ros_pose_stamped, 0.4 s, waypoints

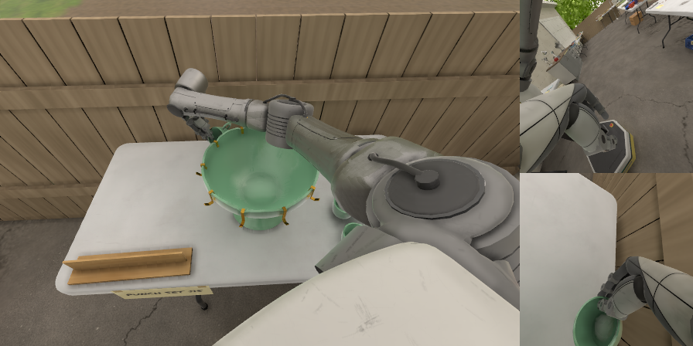R 774 -311 118, -32 -35 -88, 86 29 -43, 0, tips 17 40 134, 25 55 135, 7 55 135, -11 47 60. L 484 300 352, 0 0 -100, 93 -37 0, 21, tips 14 -25 134, 16 -76 135, 7 -47 80, -11 -43 71. Base. Head -38 50. Camera 118 -46 726, 50 -39 -77, -61 -79 0
right_pose: {position: {x: 0.7737, y: -0.3111, z: 0.1179}, orientation: {x: -0.545, y: -0.801, z: 0.245, w: 0.035}}
right_gripper: {position: 0.0000}
right_thumb: {thumb_x: 0.0168, thumb_y: 0.0396, thumb_z: 0.1339}
right_index: {index_x: 0.0247, index_y: 0.0549, index_z: 0.1346}
right_middle: {middle_x: 0.0074, middle_y: 0.0554, middle_z: 0.1353}
right_ring: {ring_x: -0.0107, ring_y: 0.0468, ring_z: 0.0602}
left_pose: {position: {x: 0.4844, y: 0.2997, z: 0.3523}, orientation: {x: 0.827, y: 0.563, z: 0.001, w: 0.001}}
left_gripper: {position: 0.0207}
left_thumb: {thumb_x: 0.0144, thumb_y: -0.0248, thumb_z: 0.1339}
left_index: {index_x: 0.0164, index_y: -0.0764, index_z: 0.1353}
left_middle: {middle_x: 0.0070, middle_y: -0.0471, middle_z: 0.0801}
left_ring: {ring_x: -0.0108, ring_y: -0.0434, ring_z: 0.0709}
base: {forward: 0.0000, left: 0.0000, turn_left: 0.000}
head: {pan: -0.657, tilt: 0.878}

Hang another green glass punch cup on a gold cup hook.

right_pose: {position: {x: 0.7251, y: -0.2375, z: 0.1269}, orientation: {x: -0.438, y: -0.800, z: 0.410, w: 0.005}}
right_gripper: {position: 0.0001}
right_thumb: {thumb_x: 0.0148, thumb_y: 0.0566, thumb_z: 0.1278}
right_index: {index_x: 0.0237, index_y: 0.0487, index_z: 0.1319}
right_middle: {middle_x: 0.0060, middle_y: 0.0470, middle_z: 0.1307}
right_ring: {ring_x: -0.0107, ring_y: 0.0461, ring_z: 0.0606}
left_pose: {position: {x: 0.4844, y: 0.2988, z: 0.3525}, orientation: {x: 0.827, y: 0.563, z: 0.001, w: 0.001}}
left_gripper: {position: 0.0204}
left_thumb: {thumb_x: 0.0147, thumb_y: -0.0240, thumb_z: 0.1339}
left_index: {index_x: 0.0163, index_y: -0.0761, index_z: 0.1352}
left_middle: {middle_x: 0.0069, middle_y: -0.0473, middle_z: 0.0803}
left_ring: {ring_x: -0.0108, ring_y: -0.0436, ring_z: 0.0708}
base: {forward: 0.0000, left: 0.0001, turn_left: 0.001}
head: {pan: -0.654, tilt: 0.878}
